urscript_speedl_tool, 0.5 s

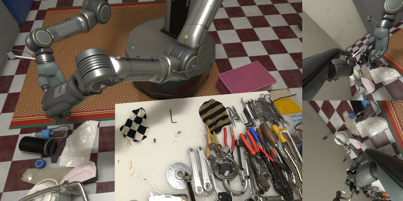R -364 583 340, 38 0 -92, -11 99 -5, 1, tips 17 45 147, 25 65 149, 5 63 149, -15 61 144, -33 62 130. L -262 529 285, -9 100 -1, 99 9 10, 0, tips 39 -93 112, 34 -131 144, 6 -48 76, -12 -45 70, -26 -45 65. Camera 830, -1 85 52, 100 1 0

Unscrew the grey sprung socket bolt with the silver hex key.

speedl(in_tool([0.000, 0.000, 0.000, 0.00, 0.00, 0.00]), a=5) # right
rq_move(255) # right
set_thumb([0.000, 0.000, 0.000]) # right
set_index([0.000, 0.000, 0.000]) # right
set_middle([0.000, 0.000, 0.000]) # right
set_ring([0.000, 0.000, 0.000]) # right
set_little([0.000, 0.000, 0.000]) # right
speedl(in_tool([0.080, 0.093, -0.002, 0.00, 0.00, 0.00]), a=5) # left
rq_move(255) # left
set_thumb([0.000, 0.000, 0.000]) # left
set_index([0.000, 0.000, 0.000]) # left
set_middle([0.000, 0.000, 0.000]) # left
set_ring([0.000, 0.000, 0.000]) # left
set_little([0.000, 0.000, 0.000]) # left
